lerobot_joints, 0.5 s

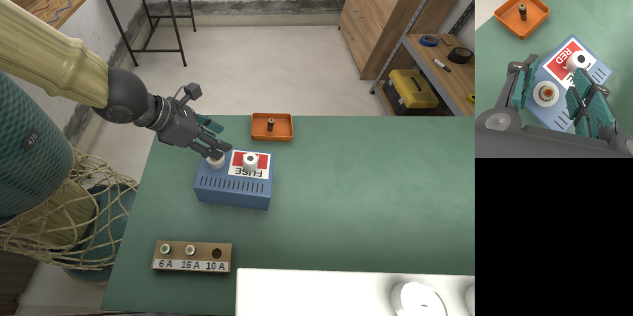R joints 159 -3 18 125 -1 4 -6, 696 -12 186, 57 25 -79, 40 -92 0, 50. Torso joints 527. Camera 773 -338 599, -5 56 -83, 100 5 -3
{"j1.pos": 158.7, "j2.pos": -2.6, "j3.pos": 18.2, "j4.pos": 125.2, "j5.pos": -1.1, "j6.pos": 4.3, "j7.pos": -6.2, "grip.pos": 45, "t1.pos": 527.0}

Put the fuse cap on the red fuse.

{"j1.pos": 155.8, "j2.pos": -3.6, "j3.pos": 17.1, "j4.pos": 111.2, "j5.pos": -2.4, "j6.pos": -23.2, "j7.pos": -7.5, "grip.pos": 55, "t1.pos": 527.0}
